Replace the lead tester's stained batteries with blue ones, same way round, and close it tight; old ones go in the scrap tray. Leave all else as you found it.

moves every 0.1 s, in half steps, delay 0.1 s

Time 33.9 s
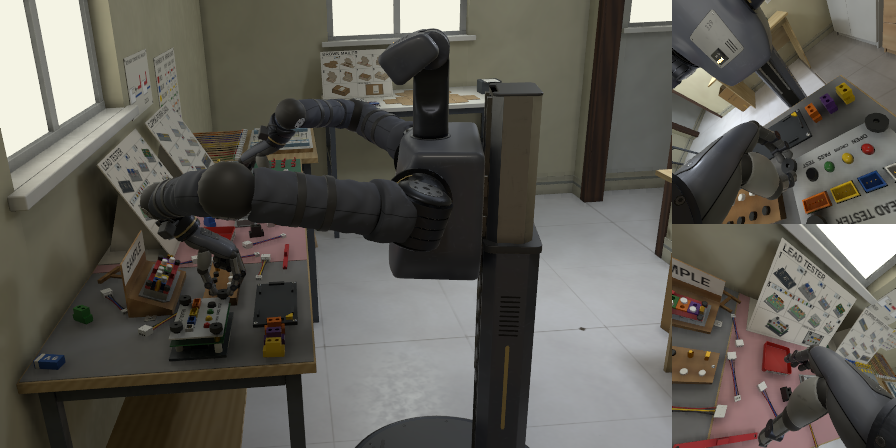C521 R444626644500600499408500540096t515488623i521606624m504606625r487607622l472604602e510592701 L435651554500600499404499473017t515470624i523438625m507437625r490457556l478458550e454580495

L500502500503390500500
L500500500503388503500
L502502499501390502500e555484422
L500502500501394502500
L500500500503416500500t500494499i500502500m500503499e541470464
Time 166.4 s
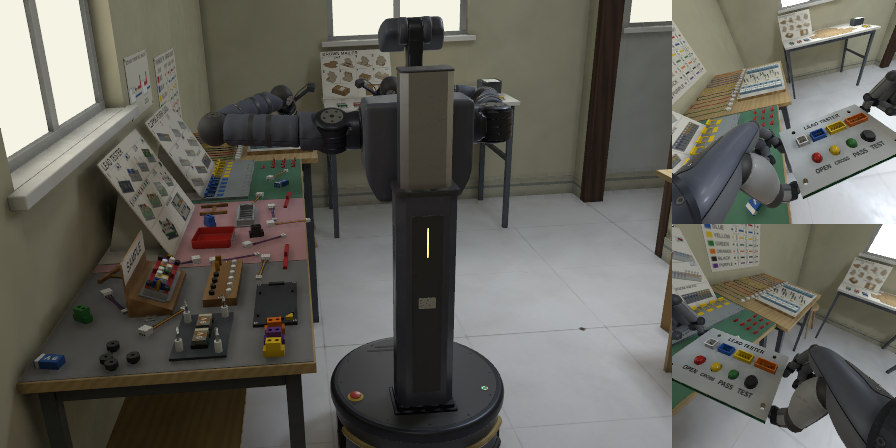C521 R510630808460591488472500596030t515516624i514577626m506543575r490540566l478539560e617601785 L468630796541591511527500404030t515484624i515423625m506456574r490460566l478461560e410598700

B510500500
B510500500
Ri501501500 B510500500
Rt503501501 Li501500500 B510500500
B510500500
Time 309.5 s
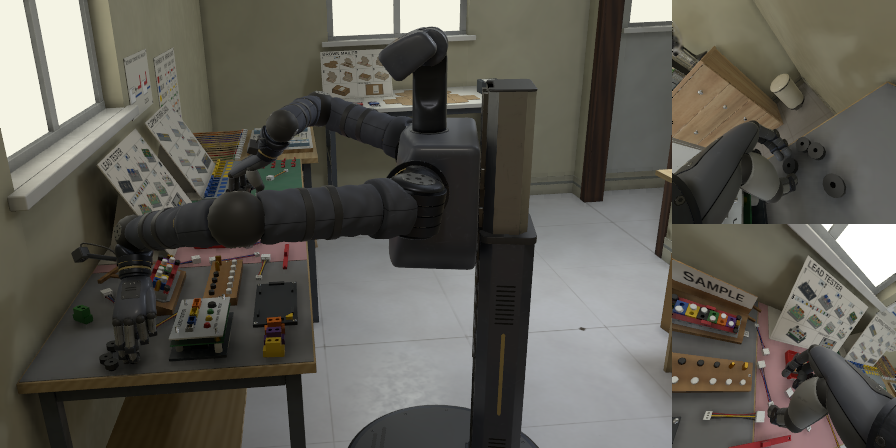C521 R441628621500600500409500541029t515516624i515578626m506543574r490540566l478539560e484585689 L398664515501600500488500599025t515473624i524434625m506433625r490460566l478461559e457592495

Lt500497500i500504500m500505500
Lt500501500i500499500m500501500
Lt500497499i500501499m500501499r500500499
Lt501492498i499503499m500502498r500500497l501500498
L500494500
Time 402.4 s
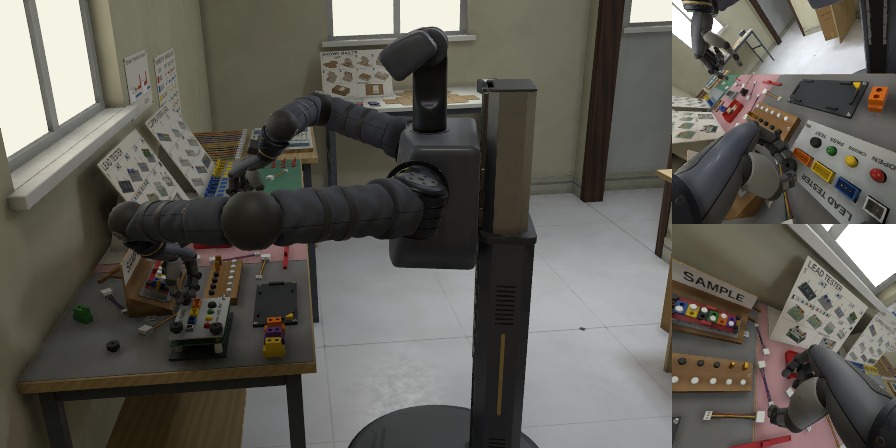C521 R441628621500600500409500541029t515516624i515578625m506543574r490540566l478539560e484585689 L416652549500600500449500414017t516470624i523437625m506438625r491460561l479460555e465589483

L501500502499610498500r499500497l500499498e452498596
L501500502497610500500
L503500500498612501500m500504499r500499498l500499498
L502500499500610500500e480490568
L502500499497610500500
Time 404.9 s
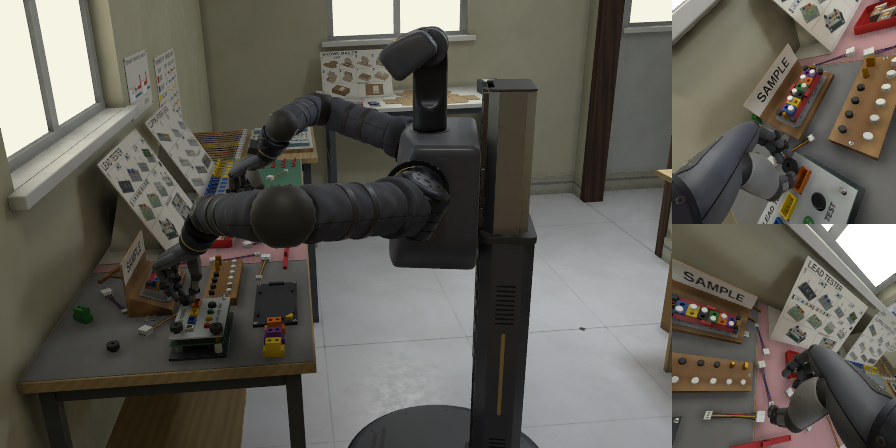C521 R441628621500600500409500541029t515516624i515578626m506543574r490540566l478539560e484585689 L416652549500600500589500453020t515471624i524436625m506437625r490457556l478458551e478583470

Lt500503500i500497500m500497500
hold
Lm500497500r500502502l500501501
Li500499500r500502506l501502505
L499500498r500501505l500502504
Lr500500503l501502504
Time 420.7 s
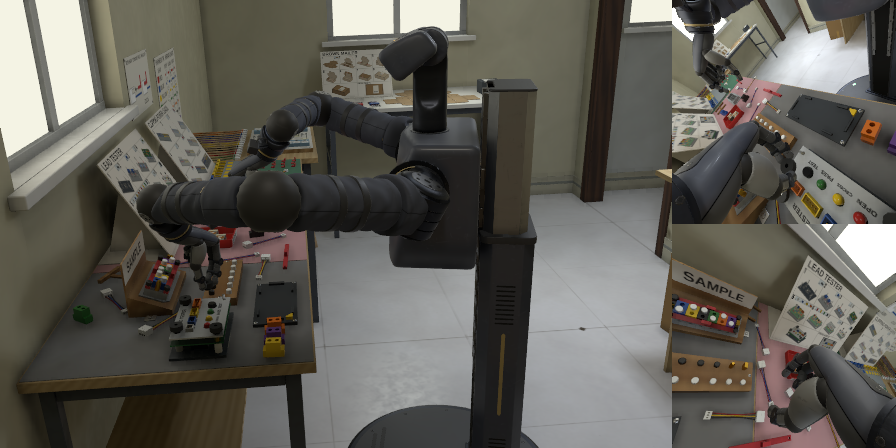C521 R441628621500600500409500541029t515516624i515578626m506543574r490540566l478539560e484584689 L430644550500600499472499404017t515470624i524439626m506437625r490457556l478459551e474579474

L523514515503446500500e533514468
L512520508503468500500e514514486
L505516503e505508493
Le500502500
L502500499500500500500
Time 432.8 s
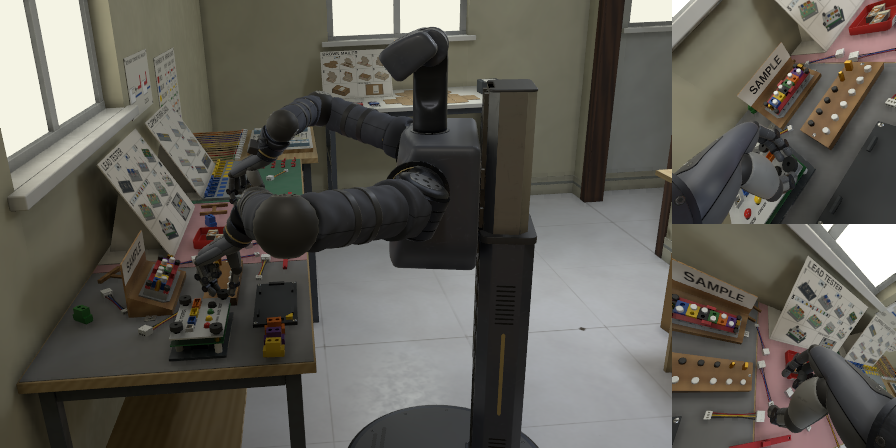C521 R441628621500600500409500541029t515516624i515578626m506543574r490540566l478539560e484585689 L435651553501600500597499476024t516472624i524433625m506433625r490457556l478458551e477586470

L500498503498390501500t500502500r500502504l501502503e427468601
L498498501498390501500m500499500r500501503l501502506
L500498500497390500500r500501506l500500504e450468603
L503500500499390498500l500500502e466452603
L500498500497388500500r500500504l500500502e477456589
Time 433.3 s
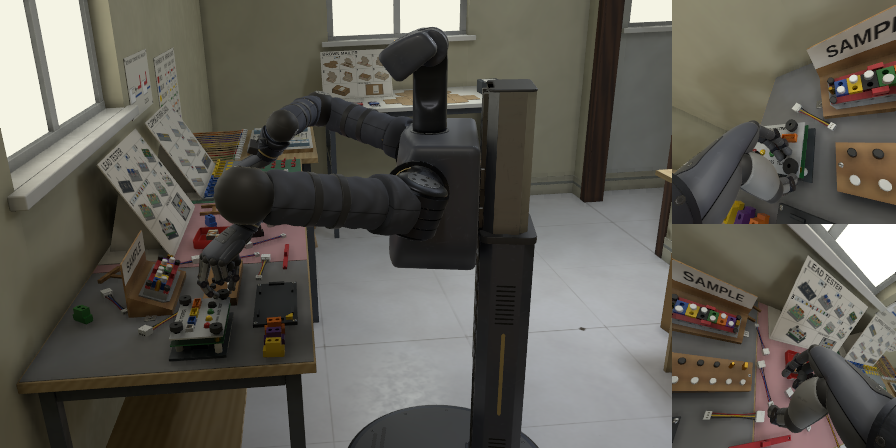C521 R441628621500600500409500541029t515516624i515578626m506543574r490540566l478539560e484585689 L435651553500600501571499570027t515474624i524432625m506432625r490459560l478460556e460580494

L500498500499388498500r500500502e487464575
L500498500499390498500i499499500r500500502
L499498498500390500500l501500501e488508530
L500500500500390500500t500501500
L500500500500390500500r500500501
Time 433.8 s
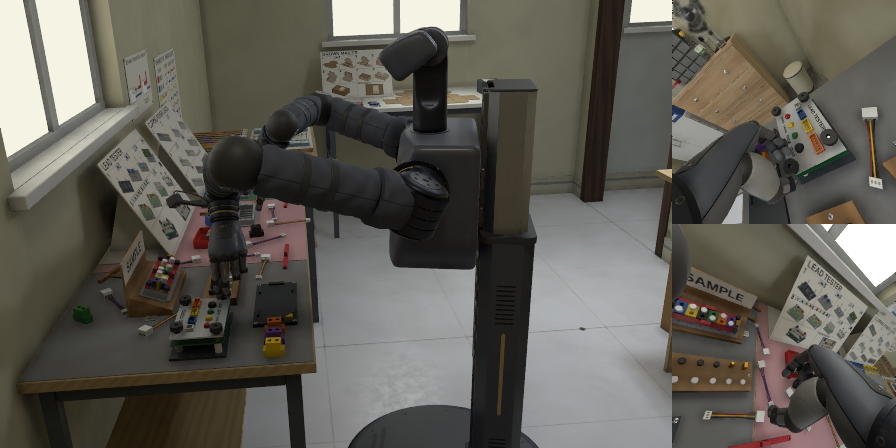C521 R441628621500600500409500541029t515516624i515578625m506543574r490540566l478539560e484585689 L435651553500600500474500597028t515474624i524432625m506432625r490459565l478460558e456574511

L500500500502390499500l500501501e499518483
L499500498502390499500
L499500498500392500500
L499500498500392500500
L502500499501390502500
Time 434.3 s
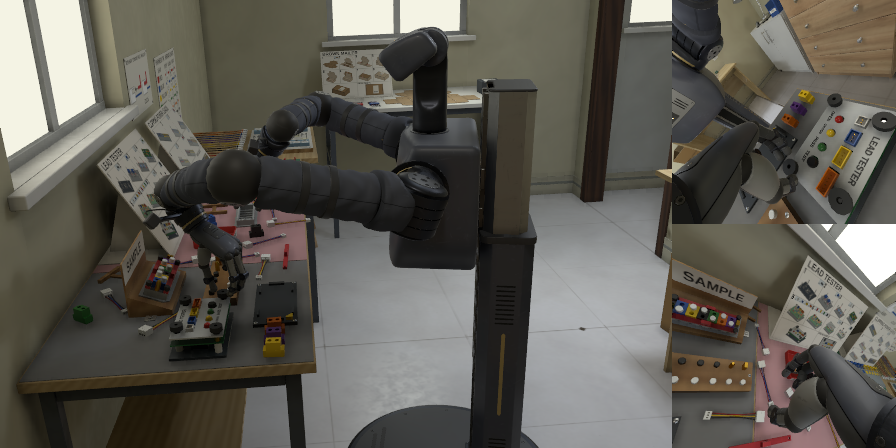C521 R441628621500600500409500541029t515516624i515578625m506543574r490540566l478539560e484585689 L435651554500600500404500526029t515475624i523431625m506432625r490460566l478461559e456579505

L502500499501390502500
L500500497501390502500
L499500498501390502500
L500500500501390502500
L503500500501390502500t500499500i500502500m500502500e564512417
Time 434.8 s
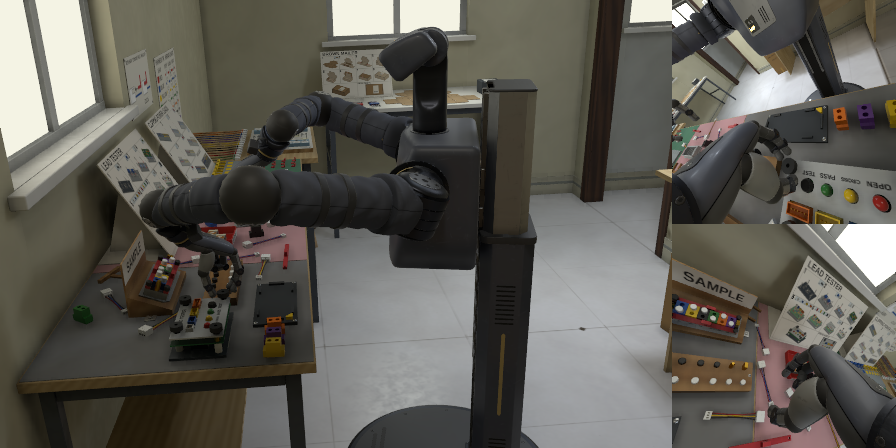C521 R441628621500600500409500541029t515516624i515578625m506543574r490540566l478539560e484585689 L435651553500600499429499430029t515475624i523431625m506432625r490460566l478461559e466580485

L503502500501396502500t500496500i500504500m500504500
L502504499501402502500m500504500
L501500502503426503500i500504500m500504500
L503498503503466503500t500497500i500502500m500499500
Li500499500m500499500e505508493
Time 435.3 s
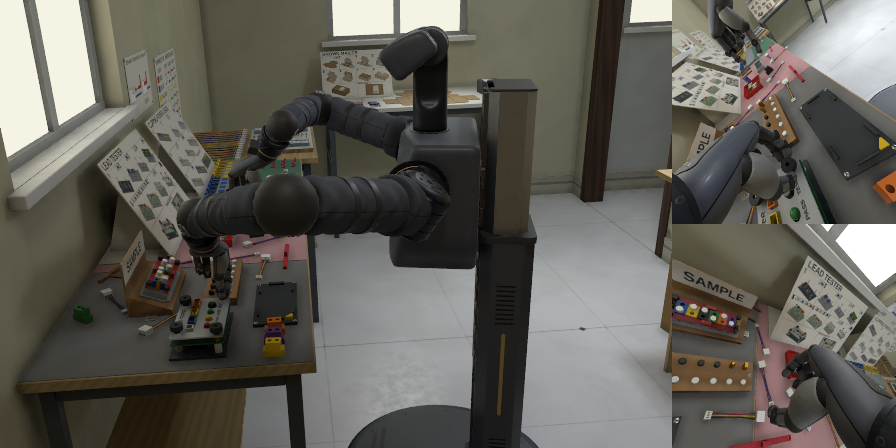C521 R441628621500600500409500541029t515516624i515578626m506543574r490540566l478539560e484584689 L435652553501600499507499400022t515471624i523435625m506434625r490460566l478461559e480578469

L500502500500502500500t500501500i500499500m500501500
L502500499500524500500t500497499i500502499m500503499r500500499e490532498
L500500500498562501500t500493498i500505499m500505498r500500497l501499498
L499502498498590501500
L498500501500604500500t500493498i499504499r500500497l501499497
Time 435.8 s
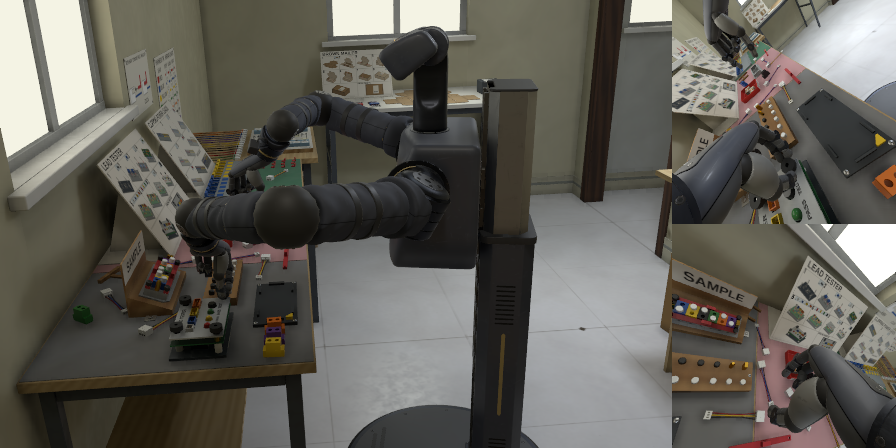C521 R441628621500600500409500541029t515516624i515578626m506543574r490540566l478539560e484584689 L435651553500600500494500400018t516469624i524436625m506436625r490460565l478461559e478584470

L500500500502608499500t500493498i499504499m500505499r500500497
L500500500500610500500t500492498i499505499l500500498
L501500502500610500500r500500497l500500498
L501500502499610498500t499493498i500504499l500500498e450492587
L501500502497610500500t499491498r500499497l500499498
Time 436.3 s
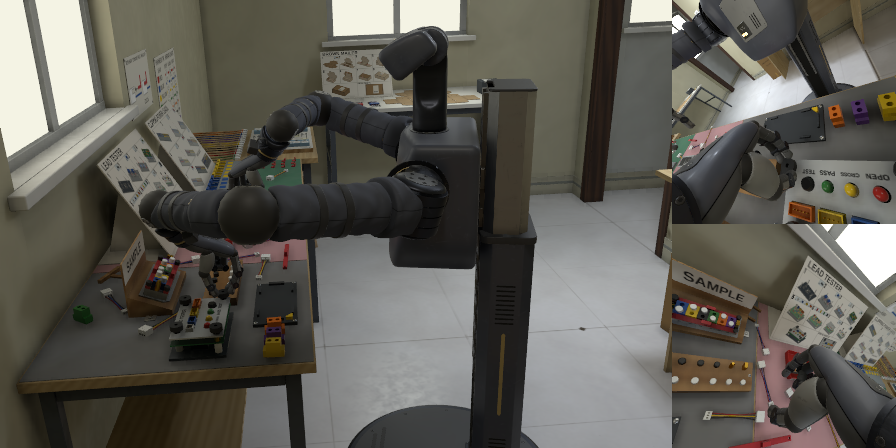C521 R441628621500600500409500541029t515516624i515578626m506543574r490540566l478539560e484584689 L435651553500600501412500452017t516469624i523438625m506437625r490460561l479460555e462587487

L501500502498610501500r500499497l500499498
L503500500498612501500l500499498e478486562
L503500500498612501500r500499498l500499498e487464560
L503500500498610501500
L502500499498610501500
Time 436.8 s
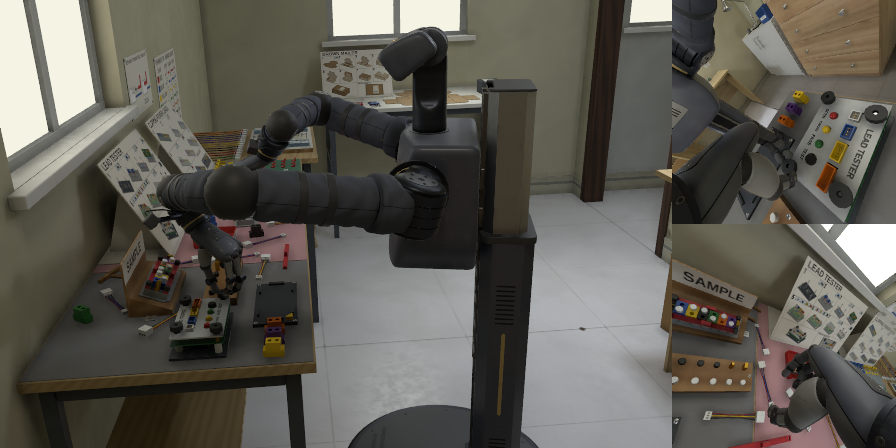C521 R441628621500600500409500541029t515516624i515578625m506543574r490540566l478539560e484585689 L435651553500600501415500552017t516470624i524439625m506437625r490458557l478458552e454583506

L502502499498610501500
L502502499498610501500
L502500499498612501500
L503500497500612500500e517476470
L502500496500610500500
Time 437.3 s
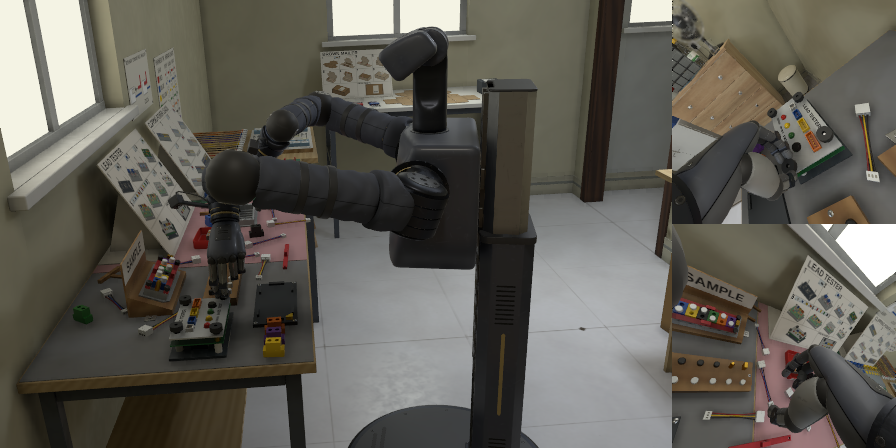C521 R441628621500600500409500541029t515516624i515578625m506543574r490540566l478539560e484585689 L435651554500600500502500600017t516470624i524438625m506437625r490458556l478458551e455579508

L502502496501610502500
L502502496501610502500e536492424
L502500496501612502500
L502500496501612502500e558508403
L502502496501612502500
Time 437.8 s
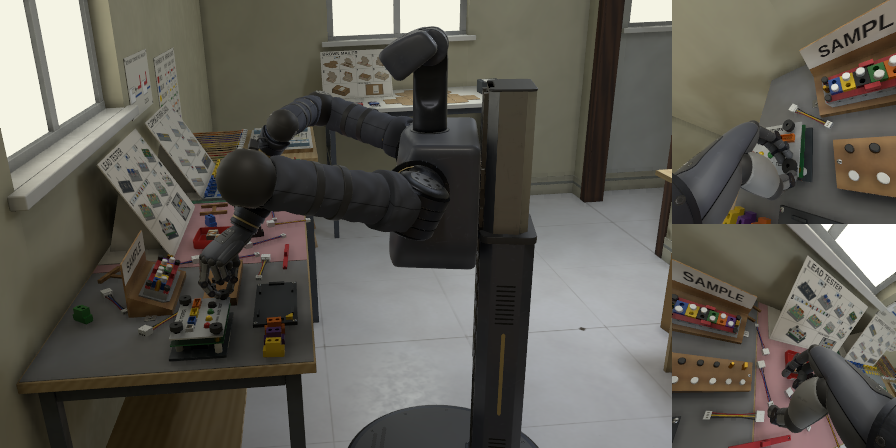C521 R441628621500600500409500541029t515516624i515578626m506543574r490540566l478539560e484585689 L435651554501600500587499549017t517470624i524438625m506437625r490458556l478458551e464575490

L503502497501608502500
L502500496503598500500e569526423
L500500497503590500500t497491497m500503499r499499500
L500500497503564500500t498496499i499502499m500502499r500499500
Lt500501500i500501500m500501500r500501500
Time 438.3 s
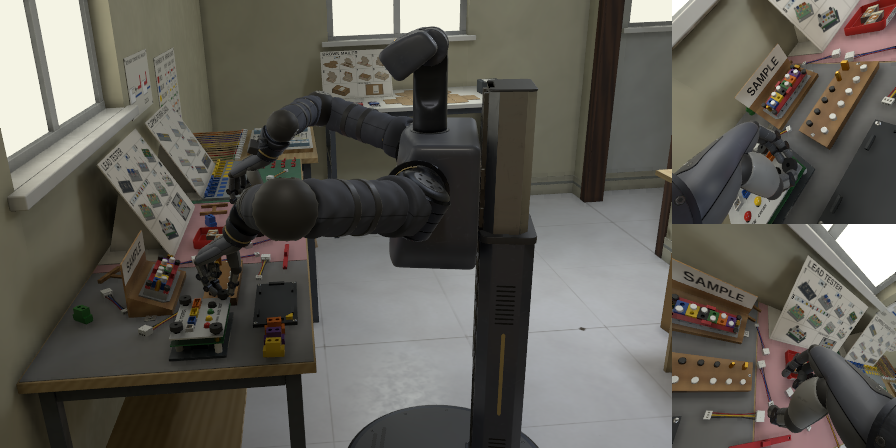C521 R441628621500600500409500541029t515516624i515578626m506543574r490540566l478539560e484585689 L435651554501600499590499457017t517469624i524437625m506437625r490458556l478458551e480581469

L500500500t500502500i500499500m500499500r500501500
Lt499504500i500498500m500497500
Li500497500
hold
L501500502501500502500t499501500i500498500m500498500r500500502l500501501
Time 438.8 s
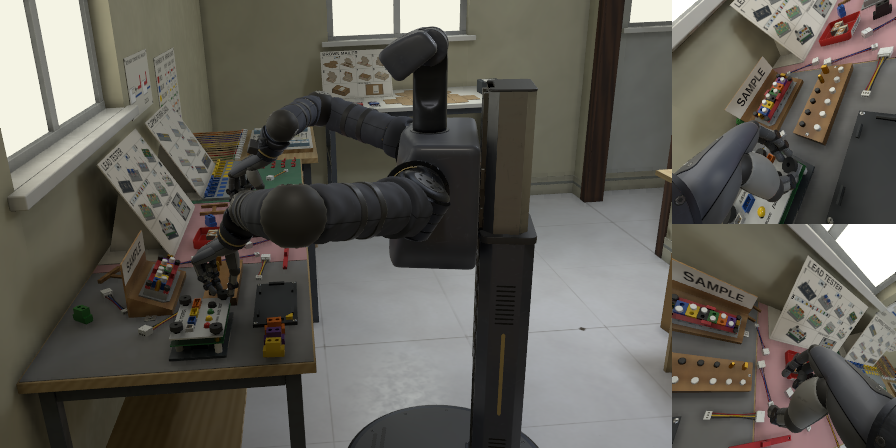C521 R441628621500600500409500541029t515516624i515578626m506543574r490540566l478539560e484585689 L435651553501600499585499447024t517473624i524435625m507434625r490458556l478458551e482582467

Lt499501500r500502503l501503503
L500500500500490500500i500499500r500501506l500501504e496512501
L500498500500454500500t499501500r500501504l500501503e476526512
L500498500500416500500r500500503l500499504e449520536
L500496500500398500500r500500502l501501504
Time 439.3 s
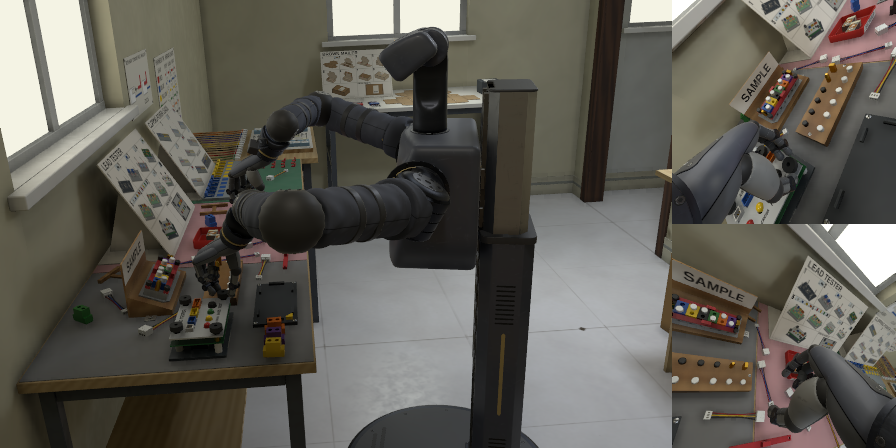C521 R441628621500600500409500541029t515516624i515578626m506543574r490540566l478539560e484585689 L435651553500600500592499460027t516474624i524433625m507432625r490460561l478460555e480585468

L500496503500392500500r500500502l501501504
L500498503498388501500i500499500r500500502e426472602
L500500500497388500500r500500502e437470606
L500498500497390500500r500500502e452470599
L501498502497390500500e465462596
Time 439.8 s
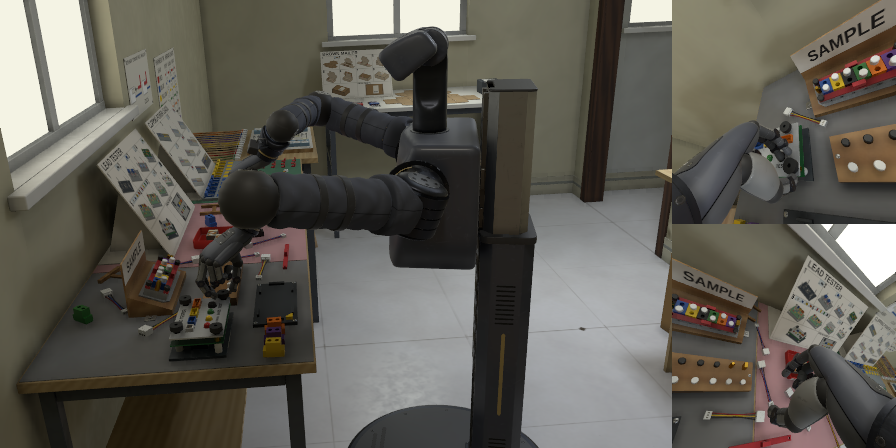C521 R441628621500600500409500541029t515516624i515578626m506543574r490540566l478539560e484585689 L435651553500600501583499556028t515474624i524432625m507432625r490460565l479461559e462581490

L500498500497388500500e477458589
L498498501497388500500e486468574
L500498500500388500500e492482553
L500498500500390500500
L499498498500390500500
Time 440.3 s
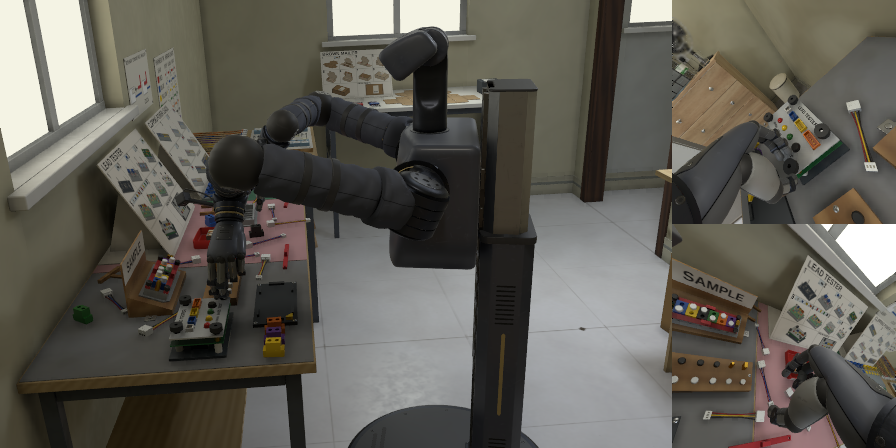C521 R441628621500600500409500541029t515516624i515578626m506543574r490540566l478539560e484585689 L435651553500600500492500600028t515474624i524432625m507432625r490460566l479461560e456573510

L499500498500390500500e493520495
L500500500500392500500
L500500500502392499500
L500500500502390499500
L500500497500390500500
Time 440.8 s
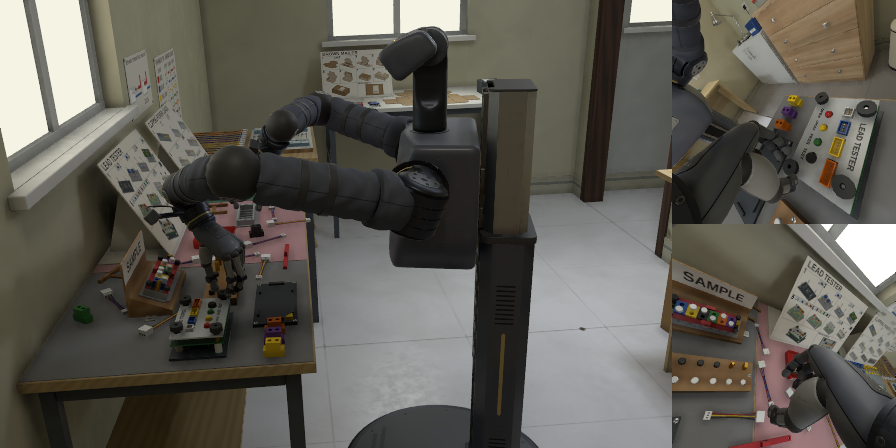C521 R441628621500600500409500541029t515516624i515578626m506543574r490540566l478539560e484585689 L435651554500600500410500544028t515474624i524432625m507432625r490460566l479461560e455578508

L500500497500392500500
L500500500501392502500
L502500499501390502500
L502500499501390502500
L502500499501390502500e561504414
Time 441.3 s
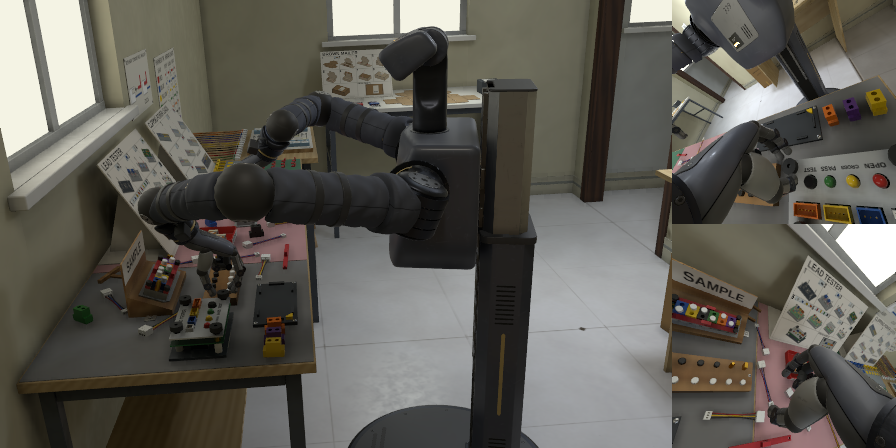C521 R441628621500600500409500541029t515516624i515578626m506543574r490540566l478539560e484585689 L435651553500600499417500444028t515474624i524432625m507432625r490460566l479461560e463580489

L502500499501392502500t500498500i500503500m500503500e565508418
L502502499501396502500t500496500i500504500m500505500
L501502502500402503500i500504500m500505500
L503500503501430502500t500497500i500505500m499500500
Lt499497500i499500500
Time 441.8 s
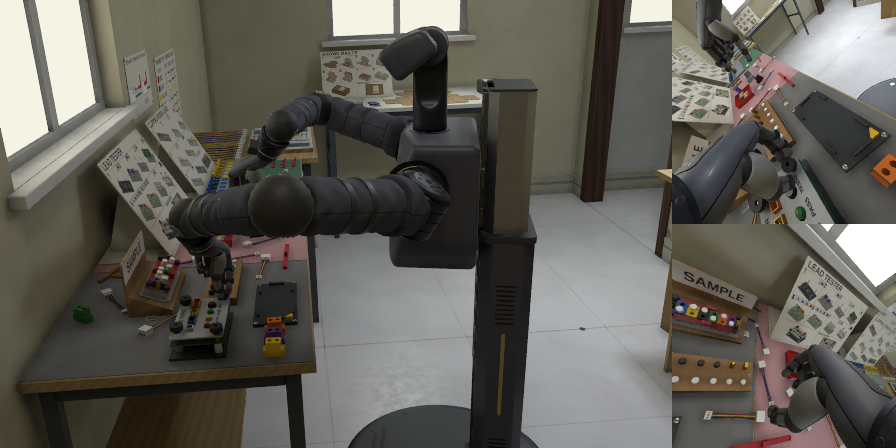C521 R441628621500600500409500541029t515516624i515578625m506543574r490540566l478539560e484584689 L435652553501600499502499400021t516471624i524435625m507435626r490460566l479461560e479578471

Lt500498500i499500500m500502499e505510493
L500502500t501494498i499502499m500505498r500499498l500500498
L500502500498528501500t501493498m500505499r500500497l501500497e489534496
L500500500498566501500t501493498i500504499m500505499r500500497
L500502500500590500500r500500497l501499497
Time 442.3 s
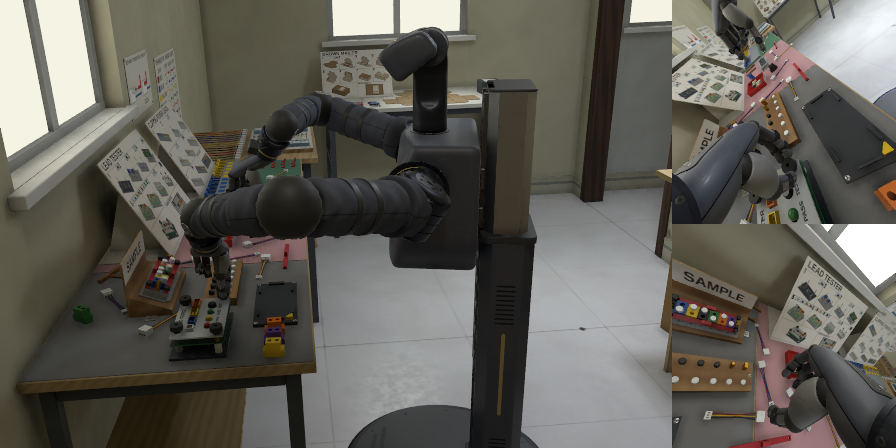C521 R441628621500600500409500541029t515516624i515578626m506543574r490540566l478539560e484585689 L435651553500600500512500401019t515470624i523436625m506437625r490460565l479461559e480581469

L500502500500604500500t500494499r500500497
L502500499500610500500t499492498i499505499r500500497l500500498
L502500499500610500500t499491498m500505498r500500497l500500498
L502502499499610498500t500492498i499504499l500500498
L503502500499610498500t500493498i500503499m500504498r500499497l500499498e452490586
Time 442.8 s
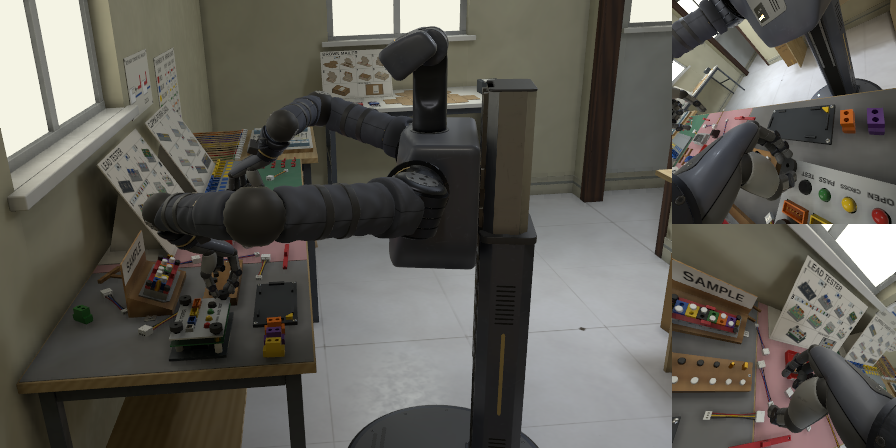C521 R441628621500600500409500541029t515516624i515578626m506543574r490540566l478539560e484585689 L435651553499600500423500437018t515470624i523437625m506437625r490460560l479460554e465587484

L503502500499610498500t500492498l500499498
L502500499498610501500t501490497i500503499m500504499
L502500499498610501500t501489497r499499499l500499499e478486562
L502500499498610501500e488464559
L502500499498610501500t500489497i499504499r499499499e495460548
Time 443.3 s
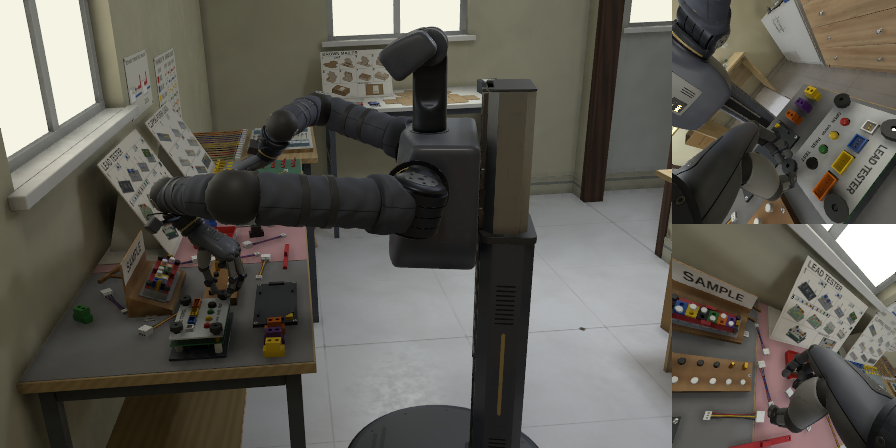C521 R441628621500600500409500541029t515516624i515578625m506543574r490540566l478539560e484584689 L435651554500600501406500535018t515470624i524437625m506438625r490459557l479459552e455585503

L502500499498610501500r500498499e503460532
L500500497497610500500
L500500497500610500500
L502500499500610500500e513476484
L500500497500610500500
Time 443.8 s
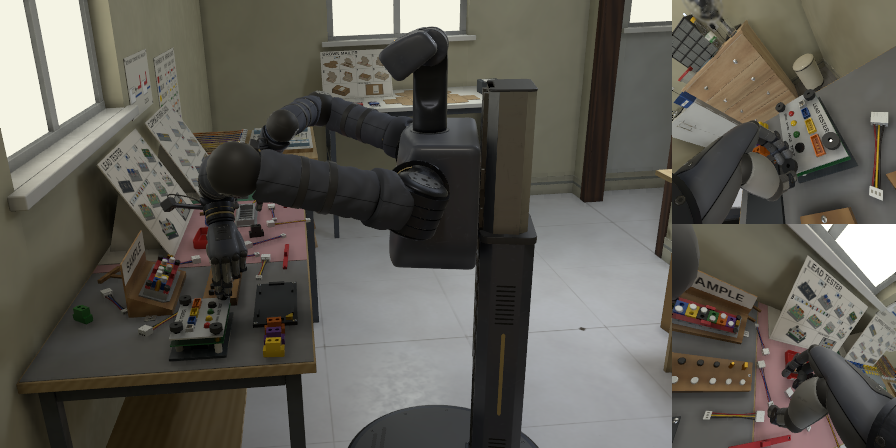C521 R441628621500600500409500541029t515516624i515578626m506543574r490540566l478539560e484585689 L435651554500600500483500599017t516470624i523437625m506439625r490457556l478459551e455576510

L500500497500610500500
L500500497500610500500e529484440
L500500497501610502500
L502500499501610502500
L502502499500608500500t498490497e554508402
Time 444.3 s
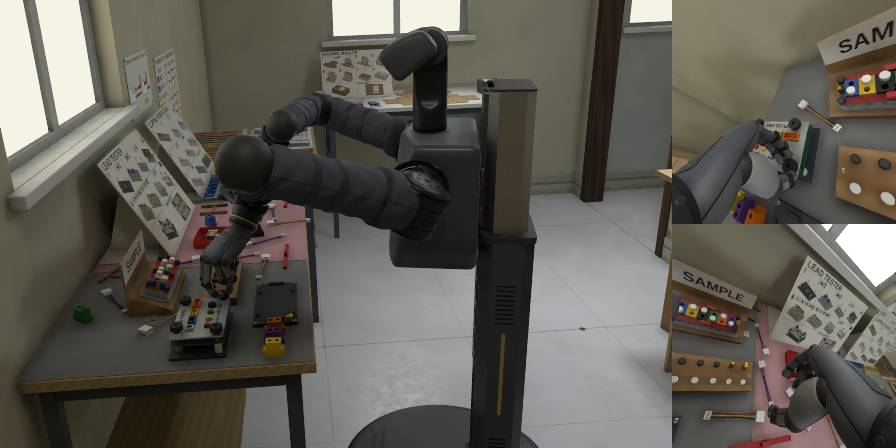C521 R441628621500600500409500541029t515516624i515578626m506543574r490540566l478539560e484585689 L435651554500600500577500564017t516470624i523437625m506439625r490457556l478459551e462571496

L500502500502606499500e560536394
L500500500502602499500
L500500497503596500500
L500500497503588500500t499492498m500505498
L500500500503560500500t500497499i500502499m500502499
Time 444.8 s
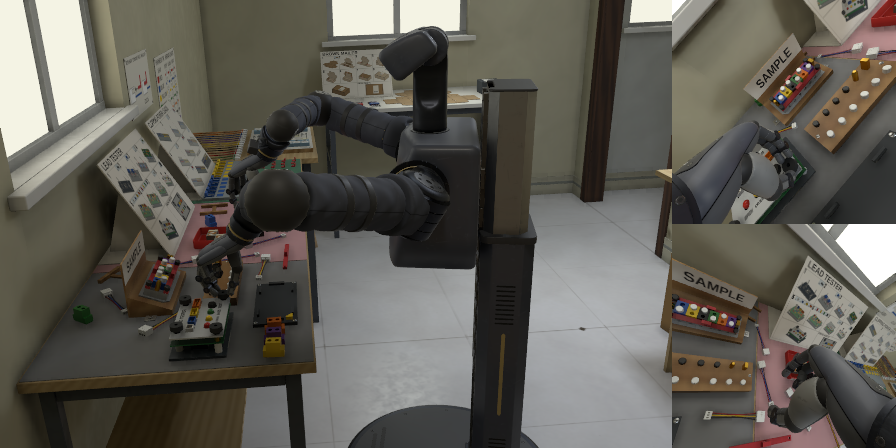C521 R441628621500600500409500541029t515516624i515578625m506543574r490540566l478539560e484584689 L435651553501600499596499471017t515469623i523436625m506438625r490457556l478459551e478579472

L500500500503524500500t500501500i500501500m500499500
Lt500502500i500499500m500498500e505512493
Lt500503500i500497500m500497500
Lt500504500i500497500m500497500
Lt500503500
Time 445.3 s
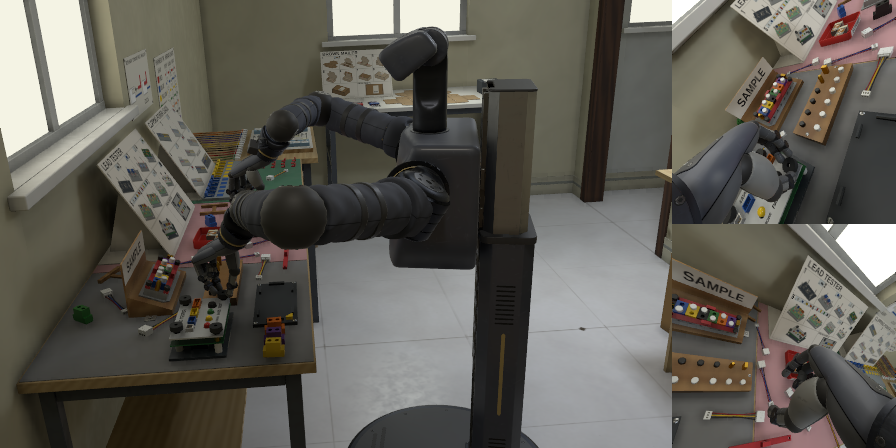C521 R441628621500600500409500541029t515516624i515578625m506543574r490540566l478539560e484585689 L435651553500600499585500447021t515471623i524435625m506436625r490457556l478459551e482582467

Lm500497500r500501502l500501503
L500500500500474500500t500501501i500499500r500502506e488514505
L500498500500432500500r500501504l501502504e462524526
L500498500500404500500r500503504l501501504
L498496501500394500500t501501500r500502504l501501504
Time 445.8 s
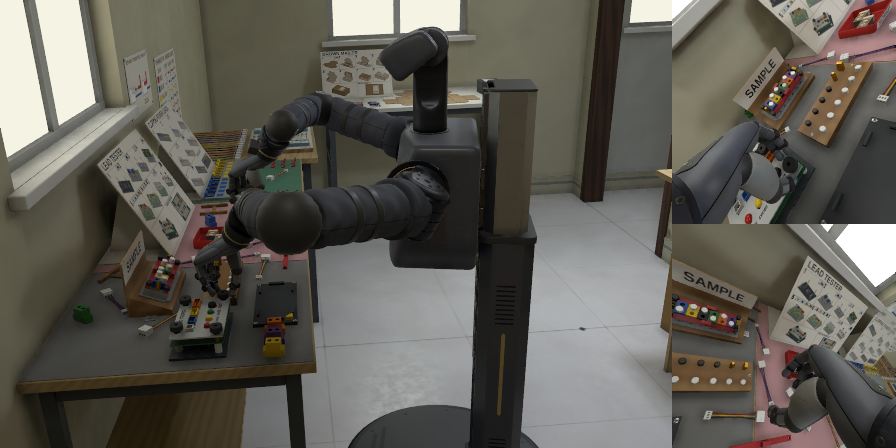C521 R441628621500600500409500541029t515516624i515578625m506543574r490540566l478539560e484585689 L435651553501600500595499468027t514474624i524432625m506432625r490459560l478460554e479585469

L498496504498390501500l500500504
L500498503498390501500l500500502e431472605
L500498500497390500500r500500502l500500501
L500498500497388500500r500499501e459466598
L501500502499388498500r500499501e473452597
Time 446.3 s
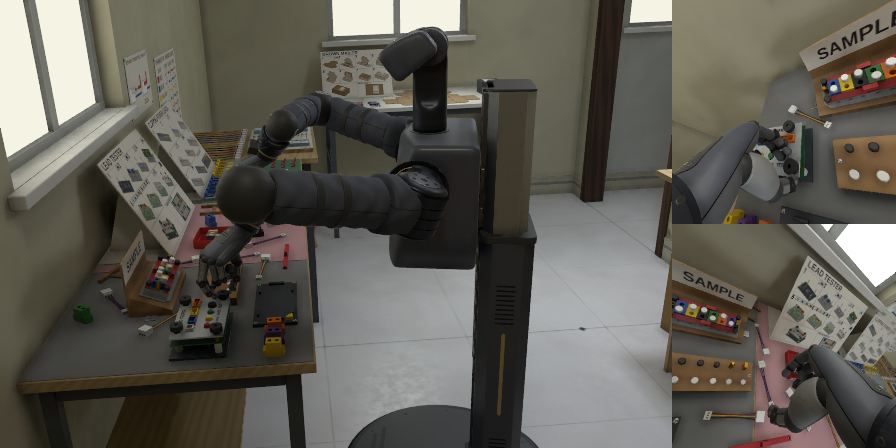C521 R441628621500600500409500541029t515516624i515578625m506543574r490540566l478539560e484585689 L435651553500600501577500564028t515475624i524432625m506432625r490461565l479461559e461581492

L500498500499388498500e482464576
L500498500499390498500e488478559
L499500498499390498500e491490543
L499498498500390500500
L500500500500390500500
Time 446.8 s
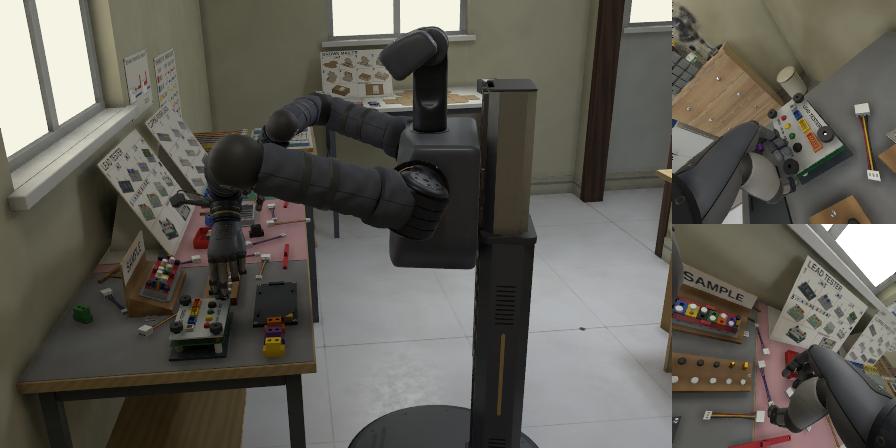C521 R441628621500600500409500541029t515516624i515578625m506543574r490540566l478539560e484585689 L435651553500600500482500598028t515475624i524432625m506432625r490460566l479461559e456573511

L500500500500390500500e497518490
L500500500500392500500
L500498500500392500500
L500500497500390500500
L500500497500390500500
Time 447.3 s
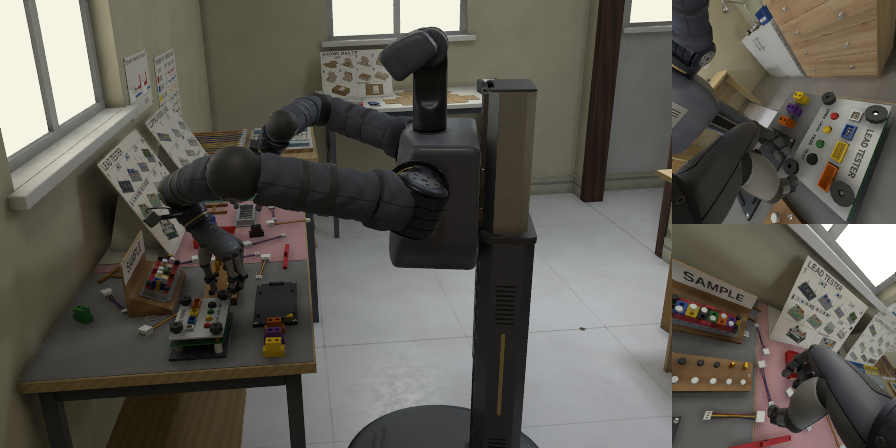C521 R441628621500600500409500541029t515516624i515578625m506543574r490540566l478539560e484585689 L435651554500600500406500534028t515475624i524432625m506432625r490460566l479461559e456578507

L500500497501390502500
L502500499501390502500
L502500499501392502500
L502500499501392502500e556512410
L502500499501390502500
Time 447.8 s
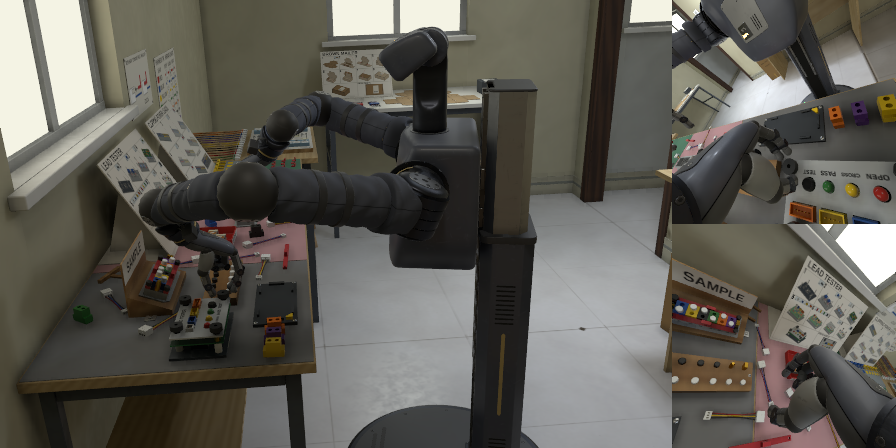C521 R441628621500600500409500541029t515516624i515578626m506543574r490540566l478539560e484585689 L435651553500600499423499436028t515475624i524432625m506432625r490460566l479461559e464579487

L502502499501392502500t500496500i500505500m500505500e566510423
L501502502501400502500
L501502502503414503500t500496500i500505500m500505500
L501500502503450503500t500496500i500501500m500500499
Lt500496500m500499500e508502494
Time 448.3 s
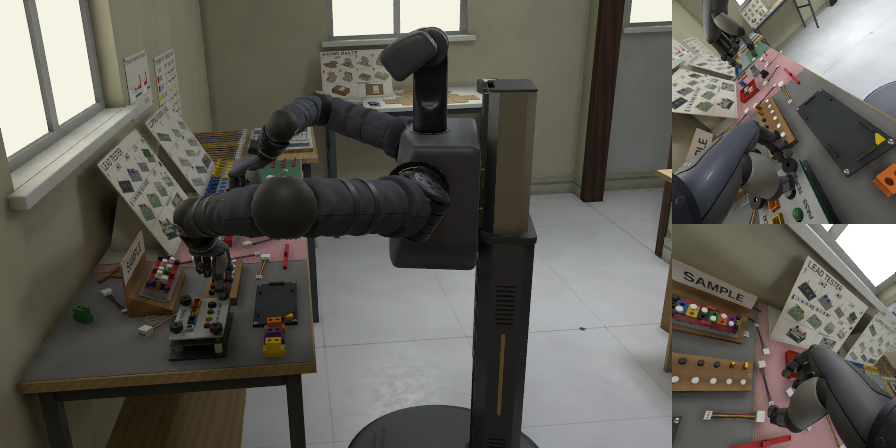C521 R441628621500600500409500541029t515516624i515578626m506543574r490540566l478539560e484585689 L435651553501600500509500400021t515471624i524436626m506436626r490460566l479461559e480579470

L500502500500500500500t500499500i500502500m500502500
L502502499500512500500t500496499i499504499m500504499r500500499l500500499e495522497
L500500500498548501500t500492497i499507498m500506498r500500497l501500497e477542506
L500502500498584501500t501490497i499507498m500506498
L500502500499602498500i499507498m500506498r500500497l501499497
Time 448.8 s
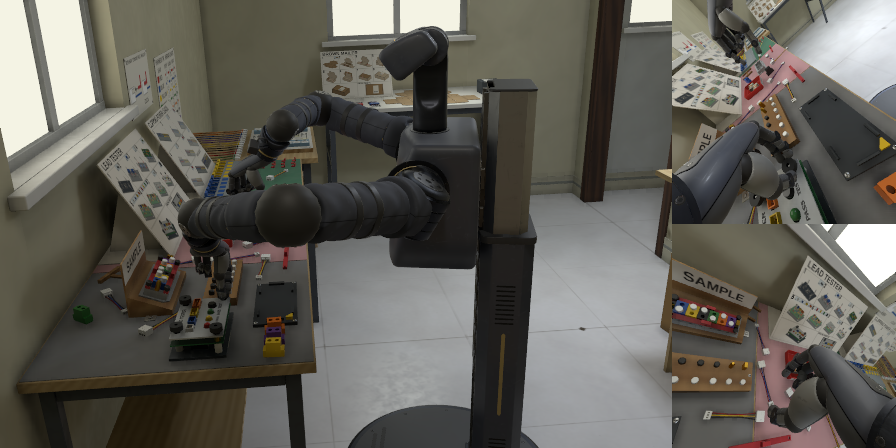C521 R441628621500600500409500541029t515516624i515578625m506543574r490540566l478539560e484585689 L435651553500600500500500400017t516469624i524437626m506437625r490460564l479461558e479583469

L502500499499608498500r500500497l501500498
L502500499500610500500t500491498l500500498
L502500499502610499500r500500497l500500498
L502502499499610498500e449494583
L502502499497612500500r500499497l500499498e458484584
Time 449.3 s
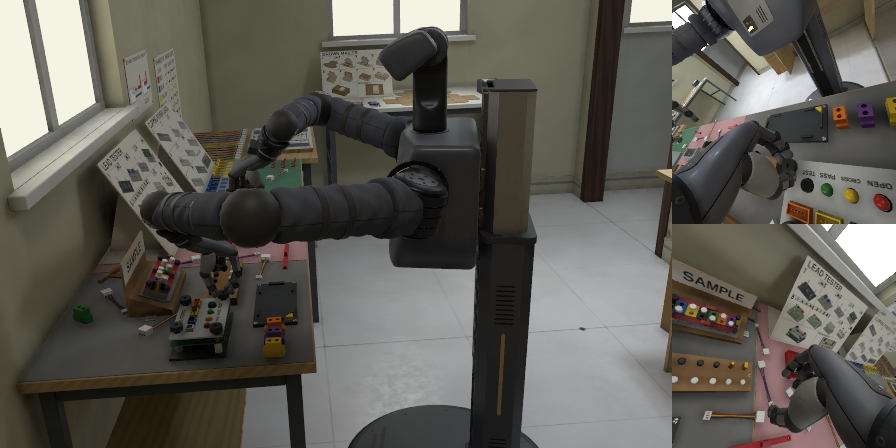C521 R441628621500600500409500541029t515516624i515578626m506543574r490540566l478539560e484585689 L435651553500600501415500447016t515469624i524438625m506438625r490460560l479460554e463588486

L500500500498612501500
L500500500500610500500e475488567
L502502499500610500500r499499499l500499499e484474560
L502502499498610501500e492466548
L502500499497610500500
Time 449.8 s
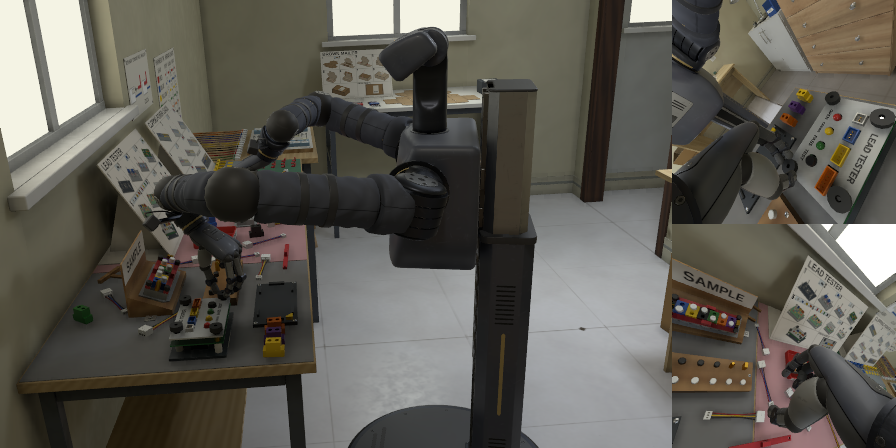C521 R441628621500600500409500541029t515516624i515578626m506543574r490540566l478539560e484585689 L435651554500600501407500537016t516469624i524439625m506438625r490459557l479459552e455584505

L502502499497610500500t500489497i499504499r500499499l500499499
L502502499498610501500
L502502499500610500500t499493498i499503500m500502500
L502502499500610500500
L502502499500610500500i500503499m500501500r500500502l501501502
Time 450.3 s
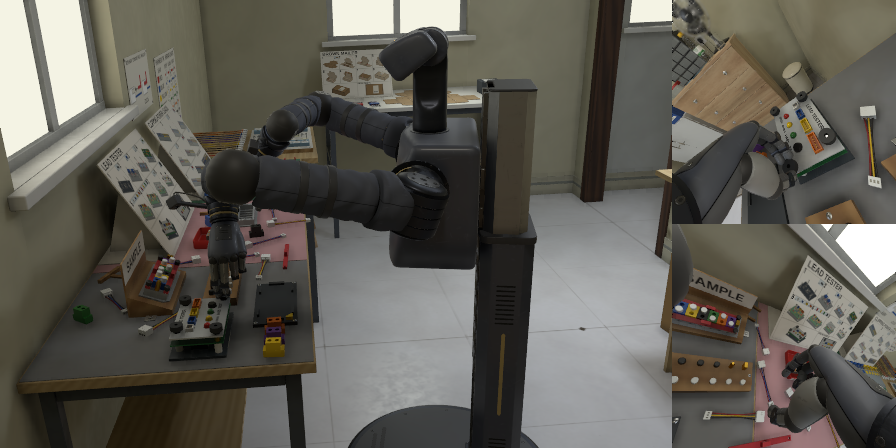C521 R441628621500600500409500541029t515516624i515578625m506543574r490540566l478539560e484585689 L435651554500600500496500600016t516469624i524439625m506439625r490458556l478458551e455578508

L500502497502610499500e527482444
L500502497503610500500
L502502499501610502500
L502502499501610502500t497493498i499502499r500500501l500501501e554506404
L502502499502612499500
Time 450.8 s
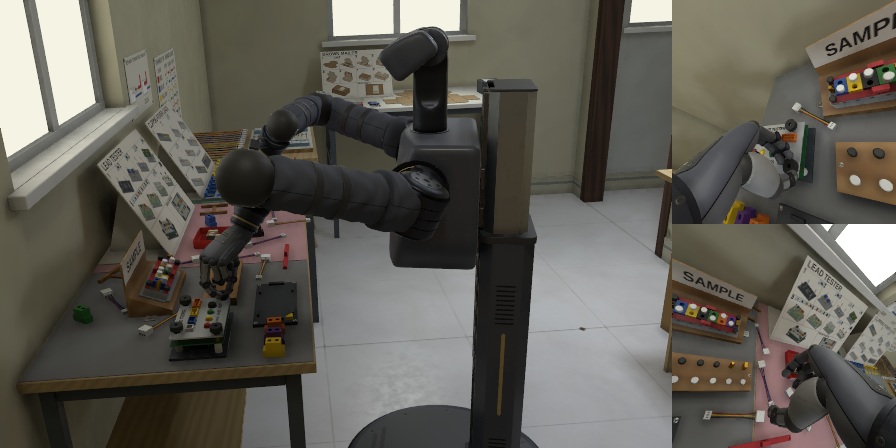C521 R441628621500600500409500541029t515516624i515578626m506543574r490540566l478539560e484585689 L435651554500600499584500554016t518469624i524439625m506439625r490458558l479459553e463575492

L503502497502610499500
L502502496503602500500t494495498e571528413
L502504496503592500500
L502504499503572500500t498499500i500503500
L501504502504538499500t501502501i500501500m500499500
